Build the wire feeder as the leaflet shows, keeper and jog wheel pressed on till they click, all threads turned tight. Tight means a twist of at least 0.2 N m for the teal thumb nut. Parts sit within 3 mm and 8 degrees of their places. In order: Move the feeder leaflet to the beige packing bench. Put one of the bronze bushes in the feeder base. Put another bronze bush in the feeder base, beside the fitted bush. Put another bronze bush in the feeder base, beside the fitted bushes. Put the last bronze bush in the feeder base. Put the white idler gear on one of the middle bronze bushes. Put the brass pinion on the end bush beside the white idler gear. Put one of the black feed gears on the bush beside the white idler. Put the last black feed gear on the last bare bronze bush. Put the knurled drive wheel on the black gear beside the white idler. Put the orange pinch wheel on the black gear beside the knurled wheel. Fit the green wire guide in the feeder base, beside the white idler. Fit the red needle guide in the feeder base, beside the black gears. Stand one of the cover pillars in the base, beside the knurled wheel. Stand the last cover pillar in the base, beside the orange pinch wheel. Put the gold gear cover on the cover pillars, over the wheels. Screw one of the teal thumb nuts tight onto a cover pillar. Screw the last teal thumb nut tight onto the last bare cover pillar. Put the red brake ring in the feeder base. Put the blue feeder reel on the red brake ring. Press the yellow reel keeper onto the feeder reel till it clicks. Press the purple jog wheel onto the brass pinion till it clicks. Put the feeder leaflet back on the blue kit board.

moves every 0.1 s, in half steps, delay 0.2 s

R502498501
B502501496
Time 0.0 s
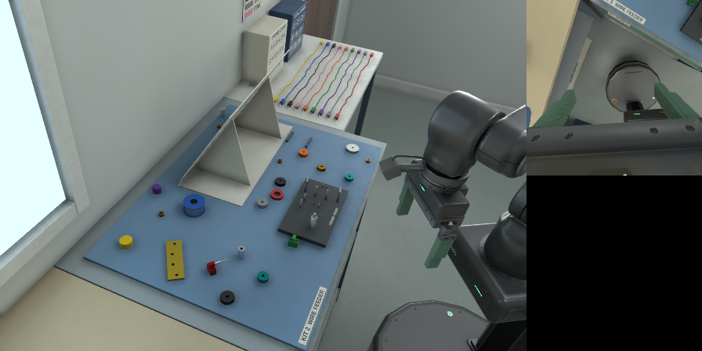C540 R575641381500600500483500599110e656561422

B508504486
B516509472
B524513458
B531516447
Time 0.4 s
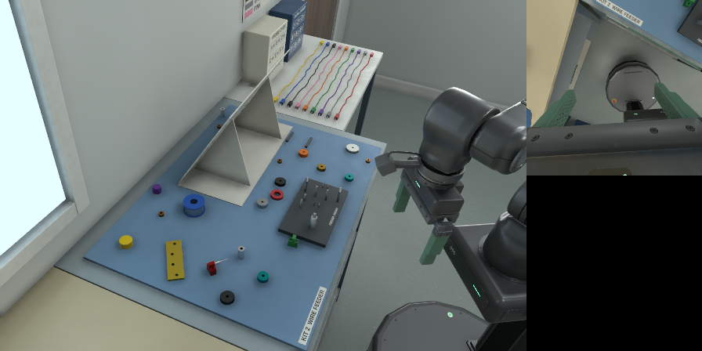C540 R572641383500600500486500599110e654561422

R497502501 B537518438
B541519430
B543520426
B543520425
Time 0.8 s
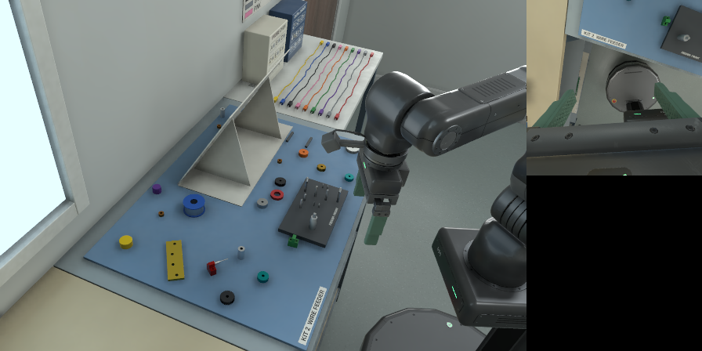C540 R552641394500600500503500600110e640561419

B542520428
B539519432
B535517439
B529514449
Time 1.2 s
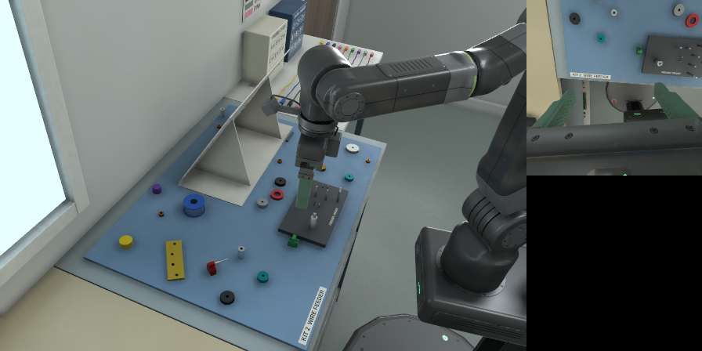C540 R528641414501600500525500597110e620561419

B522511462
B514507475
B506503489
hold
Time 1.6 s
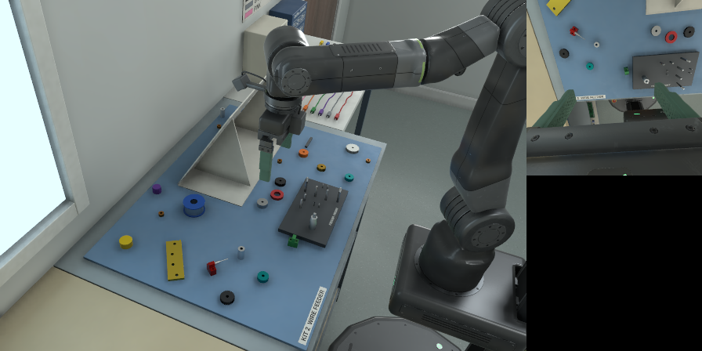C540 R515641429501600500538500592110e606561422

hold
hold
hold
R503496515499504502500
